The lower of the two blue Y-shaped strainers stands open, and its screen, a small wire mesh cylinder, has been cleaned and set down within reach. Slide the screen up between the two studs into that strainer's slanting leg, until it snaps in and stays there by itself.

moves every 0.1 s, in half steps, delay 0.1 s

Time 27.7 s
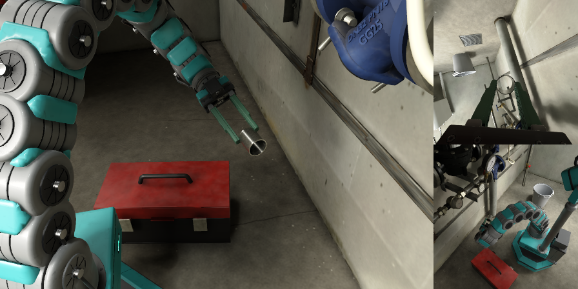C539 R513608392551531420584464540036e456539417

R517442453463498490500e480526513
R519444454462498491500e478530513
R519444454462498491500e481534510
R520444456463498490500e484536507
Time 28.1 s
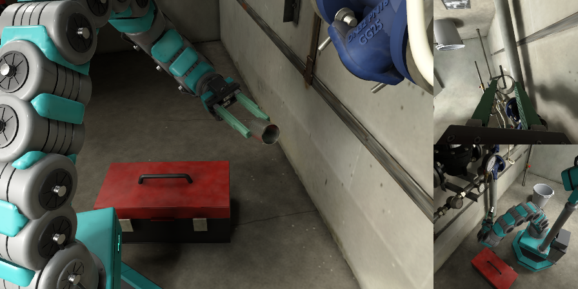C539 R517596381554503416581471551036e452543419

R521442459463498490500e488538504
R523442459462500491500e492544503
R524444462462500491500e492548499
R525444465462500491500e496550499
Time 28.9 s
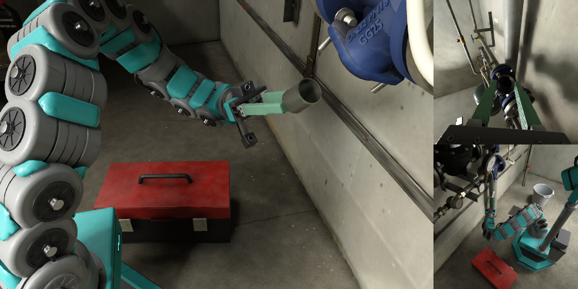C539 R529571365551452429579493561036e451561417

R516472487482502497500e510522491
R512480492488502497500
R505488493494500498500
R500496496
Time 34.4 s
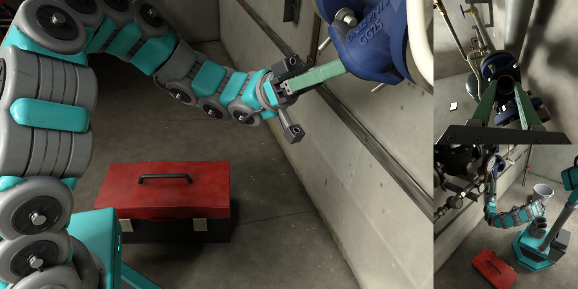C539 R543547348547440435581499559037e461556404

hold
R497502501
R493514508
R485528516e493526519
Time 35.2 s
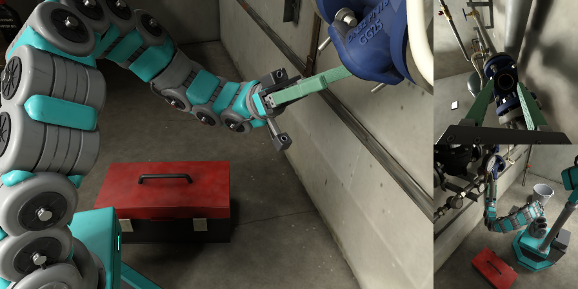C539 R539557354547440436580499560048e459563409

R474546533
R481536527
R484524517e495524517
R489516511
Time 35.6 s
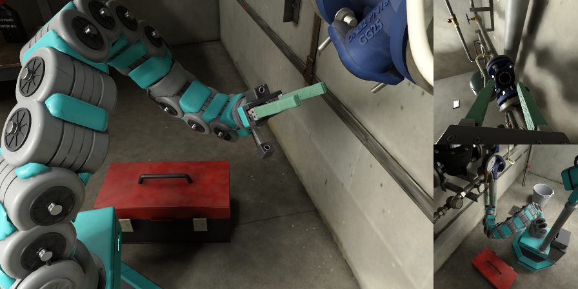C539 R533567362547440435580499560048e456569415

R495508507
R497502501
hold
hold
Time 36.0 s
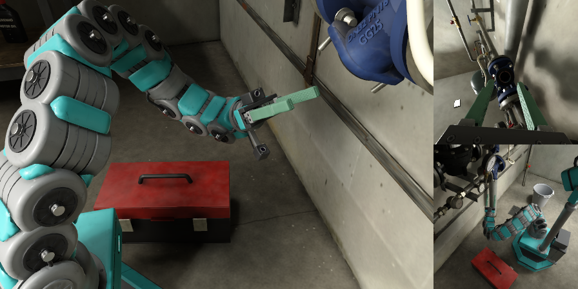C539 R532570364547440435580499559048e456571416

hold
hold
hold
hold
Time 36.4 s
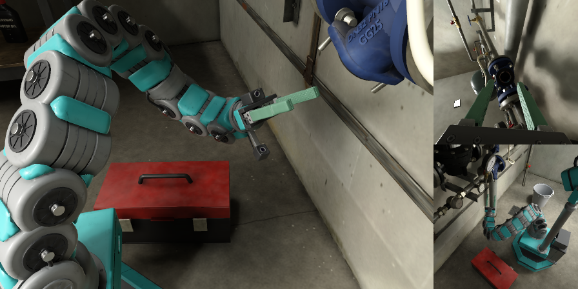C539 R532570364547440435580499559048e456571416

hold
hold
hold
hold
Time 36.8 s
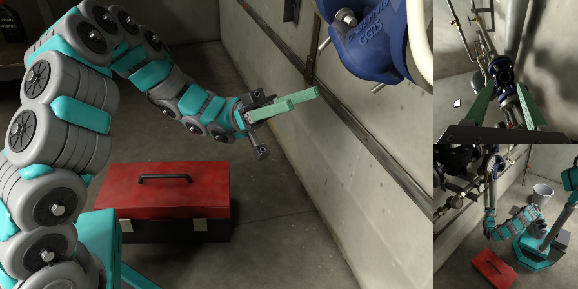C539 R532570364547440435580499559048e456571416

done
